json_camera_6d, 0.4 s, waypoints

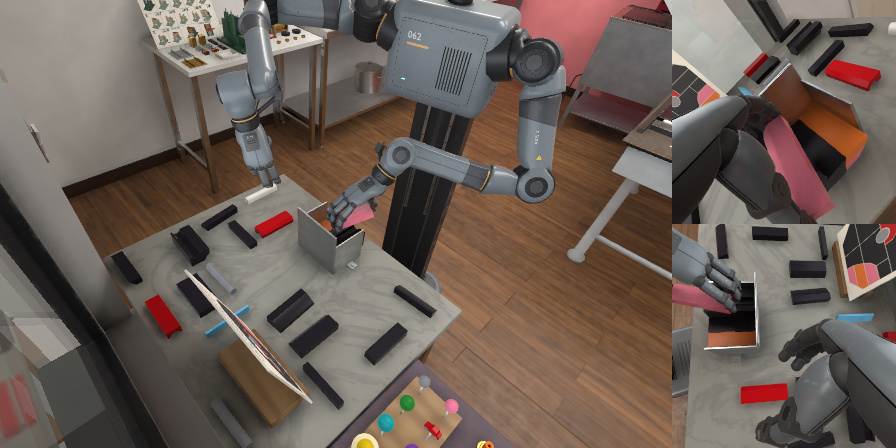R -169 -153 998, 9 21 97, 16 96 -22, 71, tips 17 2 124, 28 90 125, 6 90 124, -13 40 67. L 50 -26 1073, -7 69 72, 89 -28 36, 96, tips 17 16 119, 30 -117 115, 6 -115 121, -19 -113 118. Base. Camera 854, 6 -72 -69
{"right": {"position": [-0.169, -0.153, 0.998], "rotation": [0.983, -0.179, -0.049, 0.164, 0.961, -0.221], "gripper": 0.071, "thumb": [0.017, 0.002, 0.124], "index": [0.028, 0.090, 0.125], "middle": [0.006, 0.090, 0.124], "ring": [-0.013, 0.040, 0.067]}, "left": {"position": [0.050, -0.026, 1.073], "rotation": [-0.449, -0.669, 0.593, 0.891, -0.282, 0.356], "gripper": 0.096, "thumb": [0.017, 0.016, 0.119], "index": [0.030, -0.117, 0.115], "middle": [0.006, -0.115, 0.121], "ring": [-0.019, -0.113, 0.118]}, "base": [0.000, 0.000, 0.000]}

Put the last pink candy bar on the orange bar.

{"right": {"position": [-0.168, -0.154, 0.998], "rotation": [0.983, -0.179, -0.049, 0.164, 0.961, -0.221], "gripper": 0.071, "thumb": [0.017, 0.003, 0.124], "index": [0.028, 0.091, 0.125], "middle": [0.006, 0.090, 0.124], "ring": [-0.013, 0.040, 0.067]}, "left": {"position": [0.003, -0.028, 1.133], "rotation": [-0.605, -0.608, 0.514, 0.791, -0.384, 0.476], "gripper": 0.096, "thumb": [0.018, -0.004, 0.123], "index": [0.030, -0.110, 0.118], "middle": [0.005, -0.102, 0.123], "ring": [-0.019, -0.113, 0.118]}, "base": [0.000, 0.000, 0.000]}
